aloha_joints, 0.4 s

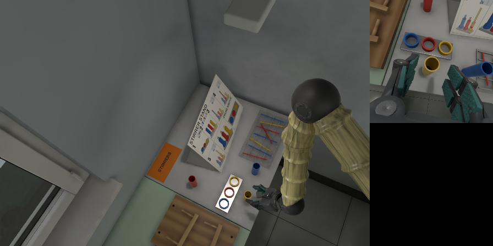R joints 118 24 3 136 3 53 -23, 556 -292 140, 57 -3 -82, -6 -100 0, 56. Torso joints 802. Base. Camera 528 32 1467, 33 -34 -88, -86 -49 -13
[2.061, 0.415, 0.052, 2.372, 0.049, 0.918, -0.403, 0.50, 0.802, 0.000, 0.000, 0.000]

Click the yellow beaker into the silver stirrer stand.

[1.937, 0.405, 0.085, 2.249, 0.029, 0.910, -0.387, 0.50, 0.802, 0.000, 0.000, 0.000]
